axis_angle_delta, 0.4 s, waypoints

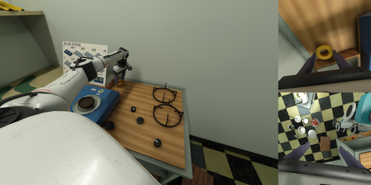R 220 -380 211, 0 0 -100, 0 100 0, 128. L 540 620 60, -4 29 -95, -99 -14 0, 73. Base. Head 40 41. Camera 135 55 517, 57 48 -66, 64 -76 0

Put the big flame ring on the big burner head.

right position: 0.0 0.0 0.0
left position: -4.6 -2.0 6.0; rotation: -0.58 -0.11 0.81 0.1; gripper: 6.3
base: 0.0 0.0 0.0
